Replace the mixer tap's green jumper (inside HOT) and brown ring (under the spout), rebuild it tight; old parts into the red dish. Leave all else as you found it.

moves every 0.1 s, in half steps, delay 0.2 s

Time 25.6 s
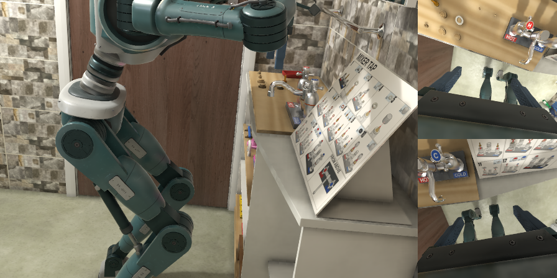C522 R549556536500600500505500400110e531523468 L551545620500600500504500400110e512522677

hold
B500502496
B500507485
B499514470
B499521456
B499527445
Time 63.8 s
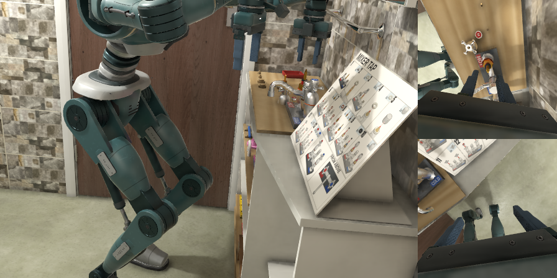C522 R529556526500600500458500409110e481523473 L585568599500600499584500446040e560526669

L500502500
hold
hold
hold
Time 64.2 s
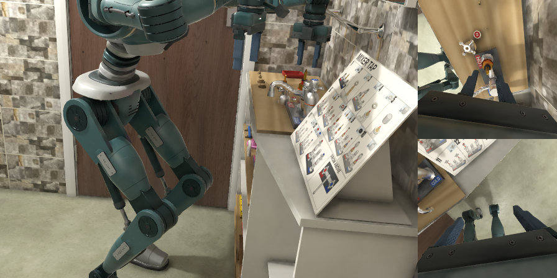C522 R529556526500600500458500409110e481523473 L585570599500600499584500445040e560527669

L500518500
L500542500
L500562500503500500500
L500568500
L500560500
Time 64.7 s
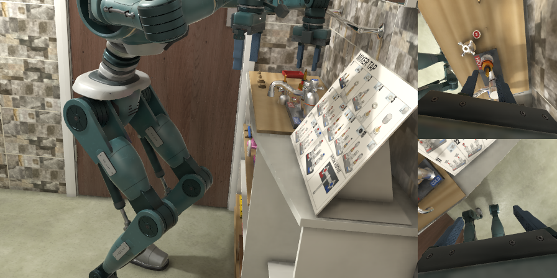C522 R529556526500600500458500409110e481523473 L585574599500600499584500445040e560529669

L500546500e497514503
L500524500e498504501
L500508500e498500504
Le500496503
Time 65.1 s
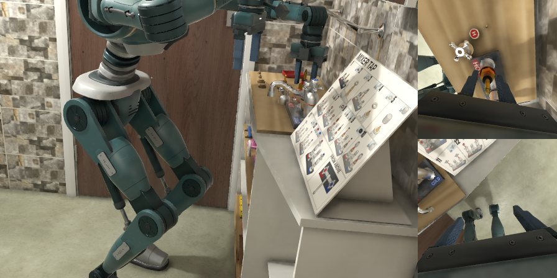C522 R529556526500600500458500409110e481523473 L585586599500600500584500445040e559533669

L500498500500498500476
hold
L500500500500500500500
hold
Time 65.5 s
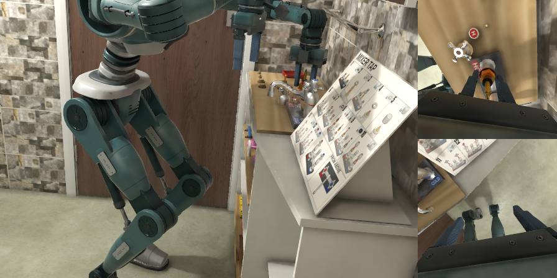C522 R529556526500600500458500409110e481523473 L585587599500600500584500446034e559533669

hold
hold
L500500500500454500500
L500500500500416500500
L500500500500434500500
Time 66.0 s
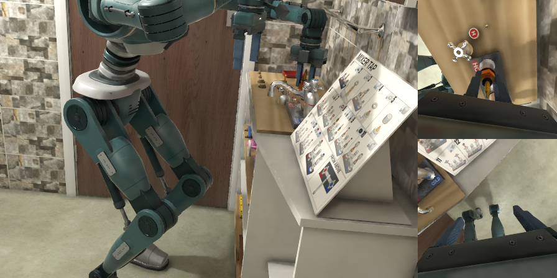C522 R529556526500600500458500409110e481523473 L585587599500600500586500449028e559533669

hold
hold
hold
L500500500500546500514
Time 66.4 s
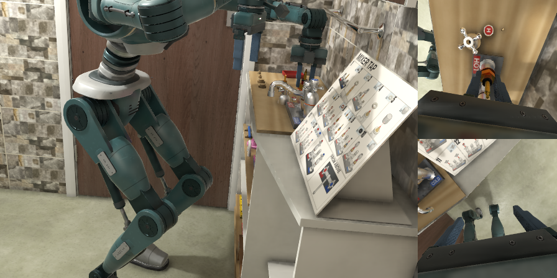C522 R529556526500600500458500409110e481523473 L585587599500600500599500484028e559534669

L500500500500592500513
L500500500500612500500
L500500500500614500500e500492503
L500500500500614500500
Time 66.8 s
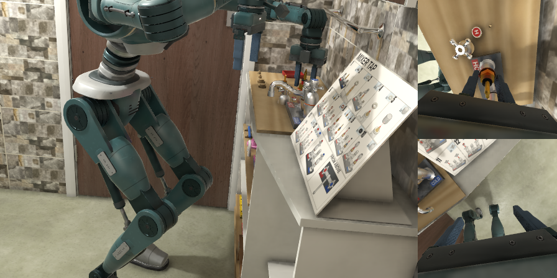C522 R529556526500600500458500409110e481523473 L585587599500600500583500444041e559534669

L500500500500614500500
L500500500500614500500
L500500500502614499500e502490499
L500500500502614499500
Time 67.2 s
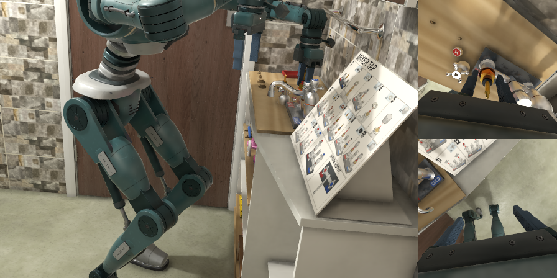C522 R529556526500600500458500409110e481523473 L585587599500600500514500401041e559533670

L500500500500612500500
L500500500501614502500
L500500500502614499500
L500500500500614500500e500492503
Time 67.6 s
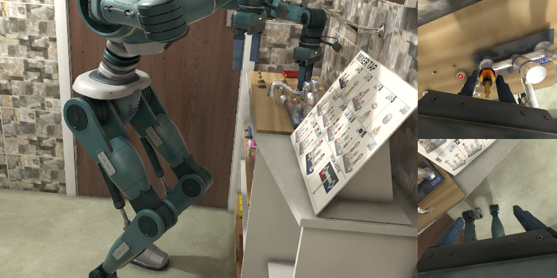C522 R529556526500600500458500409110e481523473 L585587599500600500436500423041e559532670

L500500500500612500500
L500500500502614499500
L500500500502614499500
L500500500500614500500
